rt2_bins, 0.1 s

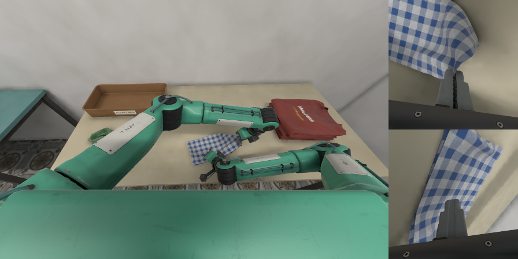R 419 -87 842, 69 18 -71, 41 71 57, 0. L 468 -237 900, 12 19 -97, 35 -93 -14, 2. Base. Head 0 55. Camera 127 -3 1486, 57 0 -82, 0 -100 0

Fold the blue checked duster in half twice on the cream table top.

0 128 128 126 128 128 128 255 128 128 128 128 128 128 255 128 128 128 128 128
